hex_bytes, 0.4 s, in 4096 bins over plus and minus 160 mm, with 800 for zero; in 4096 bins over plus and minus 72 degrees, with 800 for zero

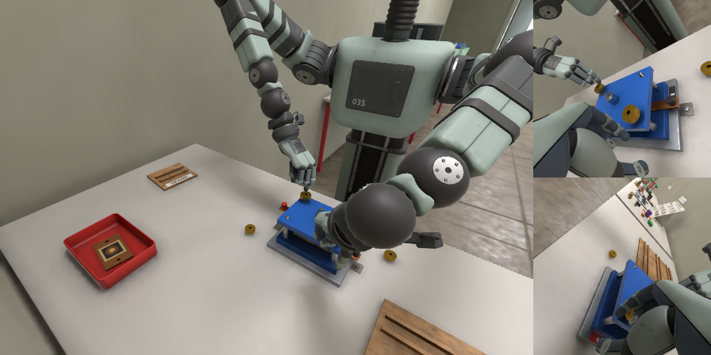R 92 357 529, 0 100 0, 59 0 -80, 20, tips 13 16 104, 13 60 105, 6 37 62, -8 34 55. L 127 358 310, 1 100 1, 14 0 -99, 18, tips 13 -16 104, 13 -58 105, 5 -36 62, -8 -34 55. Base. Camera 1239, 1 54 84, 100 -2 0

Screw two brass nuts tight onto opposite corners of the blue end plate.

71A8F27FA800800800BE780080080080080080080080080080080080090E7117FC800800800BE78008008007FF7DA807800800800800800800800800800
